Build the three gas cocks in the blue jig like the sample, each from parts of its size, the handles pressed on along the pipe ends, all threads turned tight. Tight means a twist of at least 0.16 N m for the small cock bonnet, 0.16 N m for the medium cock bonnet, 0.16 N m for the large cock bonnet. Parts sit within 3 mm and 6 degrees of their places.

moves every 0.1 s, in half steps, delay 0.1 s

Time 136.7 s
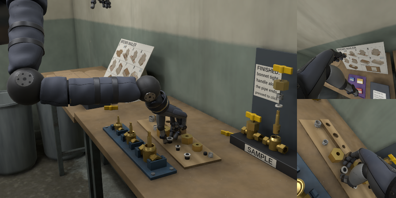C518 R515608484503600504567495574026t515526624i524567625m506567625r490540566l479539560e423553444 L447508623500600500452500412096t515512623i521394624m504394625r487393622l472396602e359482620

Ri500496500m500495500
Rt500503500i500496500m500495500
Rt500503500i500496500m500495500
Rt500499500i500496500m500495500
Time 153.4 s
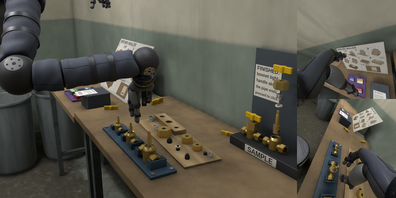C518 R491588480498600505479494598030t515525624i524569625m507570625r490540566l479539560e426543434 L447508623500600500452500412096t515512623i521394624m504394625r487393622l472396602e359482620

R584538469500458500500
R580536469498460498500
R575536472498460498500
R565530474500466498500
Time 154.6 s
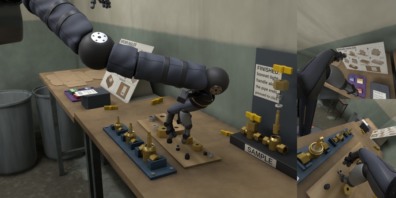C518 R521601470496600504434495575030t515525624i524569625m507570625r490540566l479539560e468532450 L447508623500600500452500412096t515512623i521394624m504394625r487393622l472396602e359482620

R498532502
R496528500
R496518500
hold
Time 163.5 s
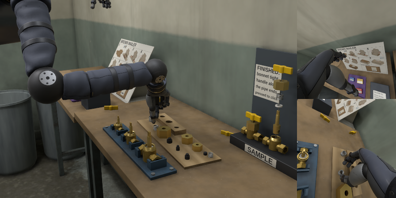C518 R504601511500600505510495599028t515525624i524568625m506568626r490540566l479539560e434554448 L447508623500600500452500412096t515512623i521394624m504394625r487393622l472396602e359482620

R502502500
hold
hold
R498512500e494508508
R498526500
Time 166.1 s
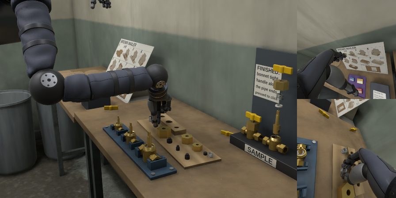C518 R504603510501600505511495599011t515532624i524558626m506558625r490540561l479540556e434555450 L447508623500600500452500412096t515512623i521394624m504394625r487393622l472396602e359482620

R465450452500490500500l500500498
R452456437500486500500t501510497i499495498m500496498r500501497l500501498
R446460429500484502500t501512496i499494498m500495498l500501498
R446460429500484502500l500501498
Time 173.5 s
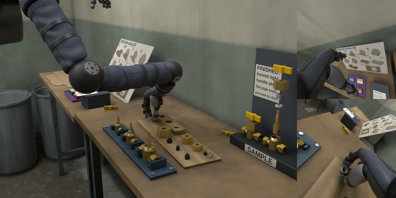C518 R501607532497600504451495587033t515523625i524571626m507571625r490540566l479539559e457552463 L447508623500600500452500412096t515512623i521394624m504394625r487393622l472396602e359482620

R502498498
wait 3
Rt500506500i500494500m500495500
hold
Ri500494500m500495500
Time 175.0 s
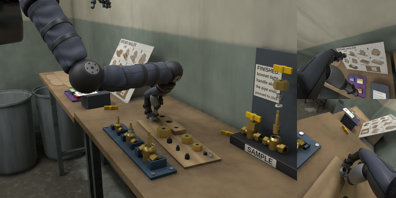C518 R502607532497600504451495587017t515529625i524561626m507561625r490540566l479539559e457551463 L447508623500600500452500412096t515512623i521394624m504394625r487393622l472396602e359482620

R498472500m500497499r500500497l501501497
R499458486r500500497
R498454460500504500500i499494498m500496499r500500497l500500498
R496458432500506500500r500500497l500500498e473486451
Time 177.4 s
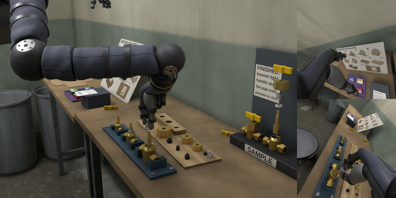C518 R500582453498600504470495595015t515531625i523561626m506561625r490542556l478542551e434533429 L447508623500600500452500412096t515512623i521394624m504394625r487393622l472396602e359482620

R496526502
R496532502
R498532500
R498534500
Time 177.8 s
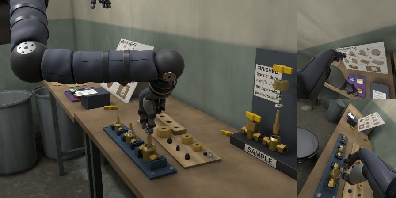C518 R499586453498600504470495595015t515531625i523561626m506561625r490542556l478542551e434535430 L447508623500600500452500412096t515512623i521394624m504394625r487393622l472396602e359482620

R500534500
R500532500
R500528500
R500516500
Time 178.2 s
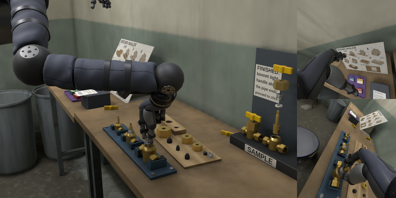C518 R499594453498600504470495595015t515531625i523561626m506561625r490542556l478542551e434537432 L447508623500600500452500412096t515512623i521394624m504394625r487393622l472396602e359482620

hold
hold
Rt501509498i499495499m500497499r500501500
Rt500503499i500498499m500499499r500501500
Rt500499500i500501500m500501500r500499500
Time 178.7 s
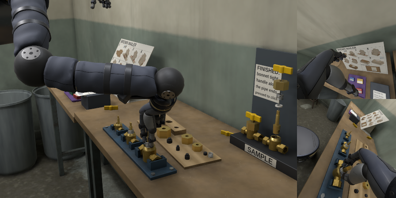C518 R499596453498600504470495595015t515531625i524561626m506561625r490542556l478542551e435538432 L447508623500600500452500412096t515512623i521394624m504394625r487393622l472396602e359482620

Rt500498500i500502500m500502500r500499500
Rt500497500i500503500m500503500
Rt500496500i500504500m500504500
Rt500493500i500509500m500507500r500500503l500498504
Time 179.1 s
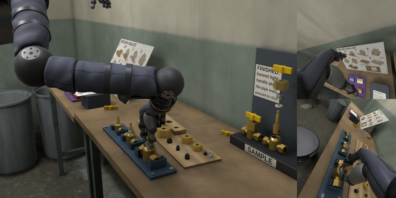C518 R499596453498600504470495595020t514528625i524563626m506564625r490542556l478542551e435538432 L447508623500600500452500412096t515512623i521394624m504394625r487393622l472396602e359482620

Rt501495500i500507500r500499504l500499503
Rm500504500r500499507l501498506
Rl500500503
Rr500499504l500500503
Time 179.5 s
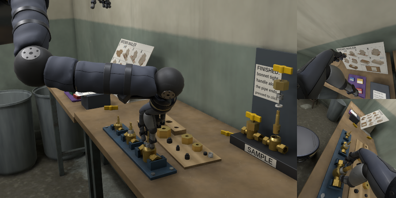C518 R499596453498600504470495595033t515523625i524571626m506570625r490541559l478540554e435538432 L447508623500600500452500412096t515512623i521394624m504394625r487393622l472396602e359482620

Rr500500502l500500502
Rr500500502
hold
R498498500l500500501
R498480500
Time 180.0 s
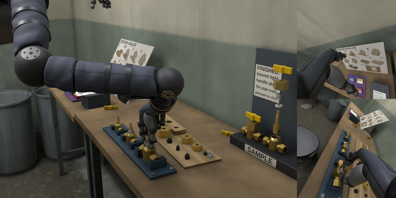C518 R499596453498600504470495595034t515522625i524571626m506571625r490540565l478540558e435538432 L447508623500600500452500412096t515512623i521394624m504394625r487393622l472396602e359482620

R500462500
R500452502l501499501
R500450502500502500500
R510456501500510500500
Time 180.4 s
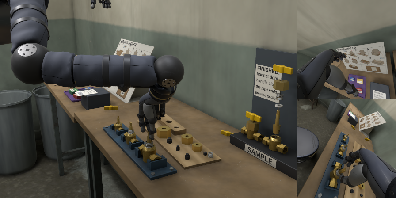C518 R499588453498600504470495595034t515522625i524571626m506571625r490540566l479539559e434536430 L447508623500600500452500412096t515512623i521394624m504394625r487393622l472396602e359482620

R522466501500520500500
R538492502500536500500
R552518503502550500500
R558528505502556500500
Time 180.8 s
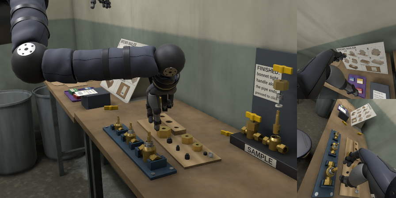C518 R504583454499600504485496599034t515522625i524571626m506571625r490540566l479539560e434535430 L447508623500600500452500412096t515512623i521394624m504394625r487393622l472396602e359482620

R558528505500558500500
R558528505500558500500
R558528503500558498500
R558528505498558498500
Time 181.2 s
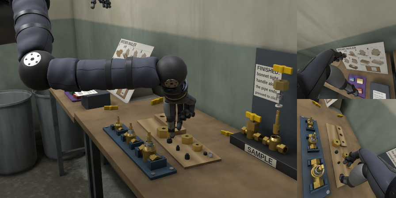C518 R518589455501600505533495594034t515522625i524571626m506571625r490540566l479539560e436541435 L447508623500600500452500412096t515512623i521394624m504394625r487393622l472396602e359482620

R558528505498556498500
R558528505500556498500
R556530505500558498500
R556528505498556498500
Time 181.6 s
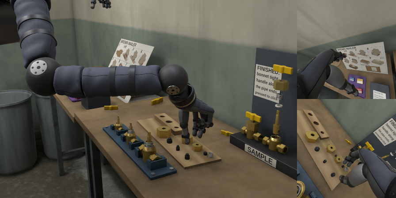C518 R531596456503600504569495572034t515522625i524571626m506571625r490540566l479539560e437546440 L447508623500600500452500412096t515512623i521394624m504394625r487393622l472396602e359482620

R552526505498552498500
R542520504500540498500
R528514502500528500500
R514508501498516500500
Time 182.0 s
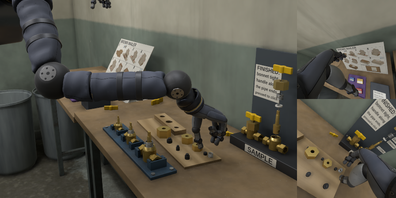C518 R542601457504600503590495544034t515522625i524571626m506571625r490540566l479539560e440550446 L447508623500600500452500412096t515512623i521394624m504394625r487393622l472396602e359482620

R504502502
hold
hold
hold
hold
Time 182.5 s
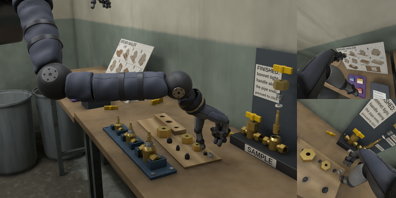C518 R543601458505600502592495540034t515522625i524571626m506571625r490540566l479539560e441551448 L447508623500600500452500412096t515512623i521394624m504394625r487393622l472396602e359482620

Rt500504499i500497499m500499500
Rt501512497i499492498m500495498r500500499l500500498
Rt500503500i500497500m500499500r500500501l500501500
Rt501511498i499495499m500495499r500500499l500501499
Rt499497501i501501500m500499501r500500501l500500501
Rt500505499i500496499m500497499r500500499l500500499
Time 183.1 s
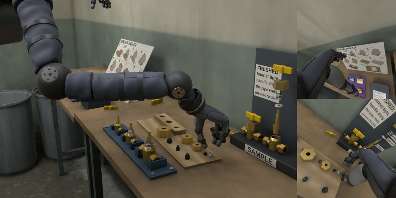C518 R543601457505600502591495540023t516529623i523566625m506568624r490540566l479539559e441551447 L447508623500600500452500412096t515512623i521394624m504394625r487393622l472396602e359482620

Rt499495501i501502501m500501501r500500501l500499501
hold
Rl500500501
Ri500501500
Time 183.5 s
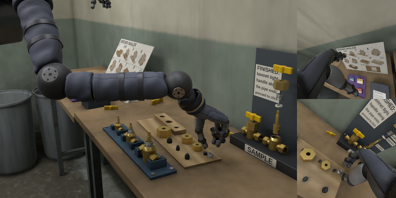C518 R543601457505600502591495540022t515529624i524566625m506567625r490540566l479539560e441551447 L447508623500600500452500412096t515512623i521394624m504394625r487393622l472396602e359482620

R500508500
R502522500
R502530500
R502532500
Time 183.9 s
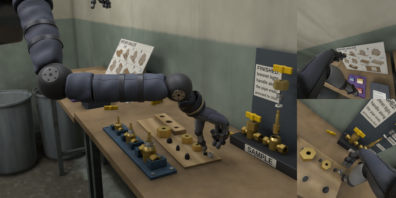C518 R543604457504600502592495540024t515528624i524567625m506567625r490540566l478539560e441551448 L447508623500600500452500412096t515512623i521394624m504394625r487393622l472396602e359482620

R502524502
R500510502
hold
hold
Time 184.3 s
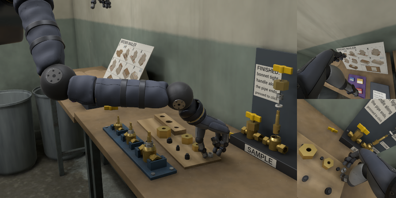C518 R543609458505600502591495540024t515528624i524567625m506567625r490540566l478539560e442552450 L447508623500600500452500412096t515512623i521394624m504394625r487393622l472396602e359482620

hold
Rt500504500i500496500m500495500
hold
Ri500495500m500495500
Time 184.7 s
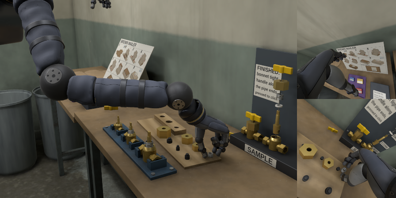C518 R543608458505600502591495540021t515529624i524565625m506565625r490540566l478539560e442552450 L447508623500600500452500412096t515512623i521394624m504394625r487393622l472396602e359482620

Rt500503500i500495500m500495500
Rt500503500i500495500m500495500
R500500500i500495500m500495500
Rt500503500i500495500m500495500
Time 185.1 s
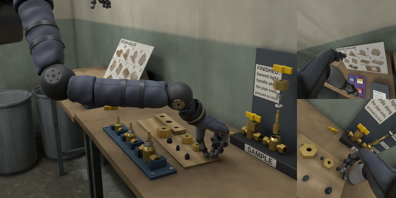C518 R543608458505600502591495540011t515533624i524559625m506558625r490540566l478539560e442552450 L447508623500600500452500412096t515512623i521394624m504394625r487393622l472396602e359482620

Rt500499500i500495500m500495500
Rt500501500i499499500m500499500
Rt501505499i499498499m500499499r500500499l500500499
Rt501511497i499497498m500498498r500500497l501500497
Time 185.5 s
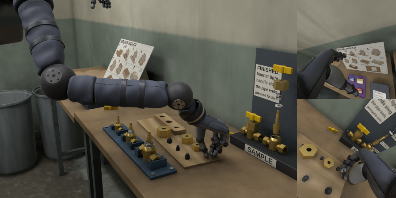C518 R543608458505600502591495540009t515532624i524556626m506555626r490540566l478539560e442552450 L447508623500600500452500412096t515512623i521394624m504394625r487393622l472396602e359482620

Rt501512496i499495498m500496497
R500492500r500500497l501501497
R500476500t501510497i498493498m500495498r500500497l501500497
R490462507500496500500
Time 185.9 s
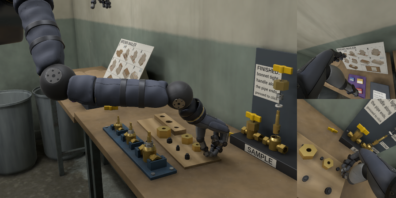C518 R543608458505600502591495540006t515535624i524557626m506555625r490540563l479539557e442552450 L447508623500600500452500412096t515512623i521394624m504394625r487393622l472396602e359482620

R473458520500486500500r500500497l500500498
R452466535500476500500r500500497l500500498
R435478548500466500500
R421488556500460500500r499501497l500501498
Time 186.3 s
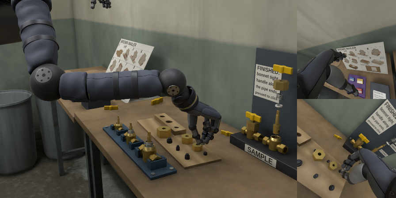C518 R536599463505600502586495552006t515535624i524557626m506555625r491540559l479540554e437551446 L447508623500600500452500412096t515512623i521394624m504394625r487393622l472396602e359482620

R419490561502458500500
R419490561502456502500
R419490561500456502500
R419490561500458502500r500501499l500501499
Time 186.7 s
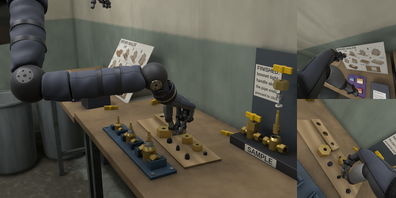C518 R518597475504600503565495576006t515535624i524557626m506555625r490541557l479541552e426551442 L447508623500600500452500412096t515512623i521394624m504394625r487393622l472396602e359482620

R419490561502458500500
R417490561502456500500
R417490561500458502500
R419490561500458502500r500502499
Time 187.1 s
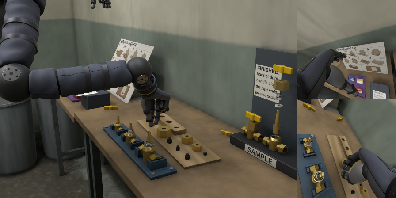C518 R500595488503600504538495592006t515535624i524557626m506555625r490542556l478542551e418549439 L447508623500600500452500412096t515512623i521394624m504394625r487393622l472396602e359482620

R419490561500458502500
R421490558502458502500
R425490556502460502500
R435492550500466500500
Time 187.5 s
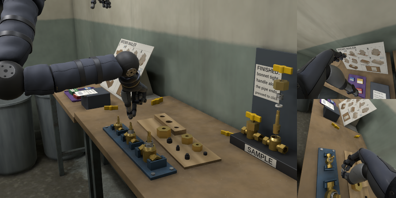C518 R482593501500600505507495600006t515535624i524557626m506555625r490543556l478542551e415547437 L447508623500600500452500412096t515512623i521394624m504394625r487393622l472396602e359482620

R452494537500474500500
R469496522500484502500
hold
R498500502502498500500
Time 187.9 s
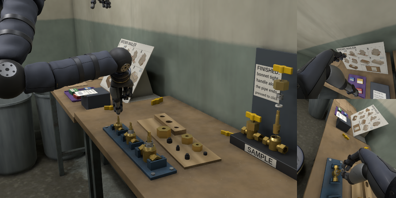C518 R472591508500600504491496599006t515535624i524557626m506555625r490543556l478542551e415546436 L447508623500600500452500412096t515512623i521394624m504394625r487393622l472396602e359482620

hold
hold
R500510500
R502522502
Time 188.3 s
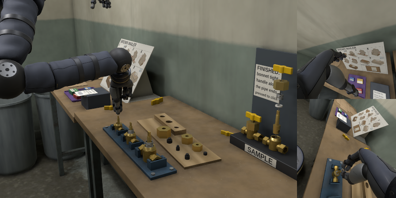C518 R472592508500600505490495599006t515535624i524557626m506555625r490543556l478542551e415546436 L447508623500600500452500412096t515512623i521394624m504394625r487393622l472396602e359482620

R502528502
R500530500e497512512
R500530500e495512512
R500524500
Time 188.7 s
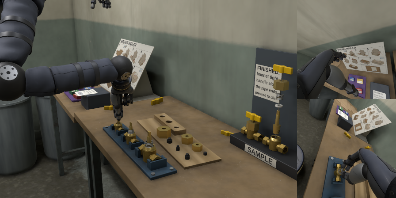C518 R473598508499600505490495599006t515535624i524557626m506555625r490543556l478542551e414548437 L447508623500600500452500412096t515512623i521394624m504394625r487393622l472396602e359482620

R498514500
hold
R500500500
hold
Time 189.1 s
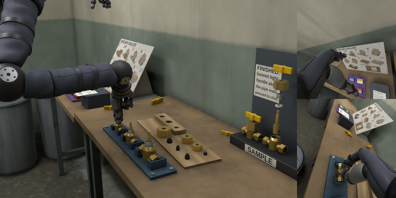C518 R473601508500600505490495599006t515535624i524557626m506555625r490543556l478542551e413549439 L447508623500600500452500412096t515512623i521394624m504394625r487393622l472396602e359482620

Rt501508498i499494498m500497499
Rt500503499i500498499m500499499
Rt500499500i500501500m500501500
Rt500498500i500503500m500502500
